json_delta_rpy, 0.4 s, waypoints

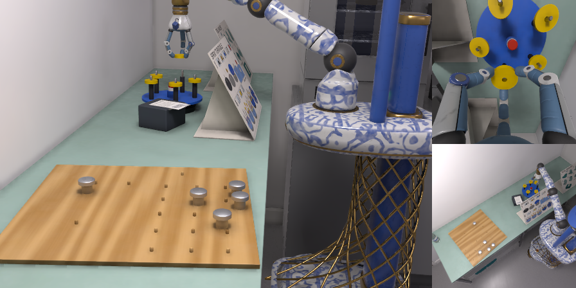R 648 -173 209, 0 1 -100, 86 -51 -1, 43, tips 0 -27 147, 26 15 147, -27 15 146. Base. Camera 260 1852 530, 11 -94 -32, -99 -13 2

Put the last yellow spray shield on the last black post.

{"arm": {"position": {"x": 0.0, "y": 0.9, "z": 0.2}, "rotation": {"roll": -0.1, "pitch": 0.0, "yaw": 0.0}, "grip": 0.19, "thumb": {"thumb_x": 0.0, "thumb_y": 8.0, "thumb_z": -3.0}, "index": {"index_x": -9.1, "index_y": -6.6, "index_z": -3.1}, "middle": {"middle_x": 8.4, "middle_y": -6.4, "middle_z": -3.0}}, "base": {"forward": 0.0, "left": -39.1, "turn_left": 0.0}}
